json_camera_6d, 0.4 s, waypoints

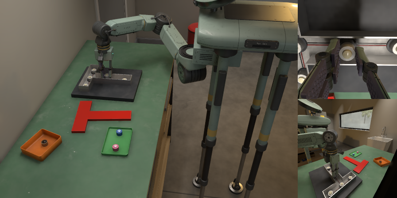R -220 -133 1615, 1 79 61, 99 8 -12, 24. Base. Camera 943, -1 -79 -61
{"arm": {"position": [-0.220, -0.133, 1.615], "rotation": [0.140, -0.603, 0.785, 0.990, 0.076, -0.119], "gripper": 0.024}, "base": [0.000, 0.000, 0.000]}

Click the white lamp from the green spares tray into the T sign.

{"arm": {"position": [-0.220, -0.125, 1.621], "rotation": [0.140, -0.604, 0.785, 0.990, 0.075, -0.119], "gripper": 0.012}, "base": [0.000, 0.000, 0.000]}
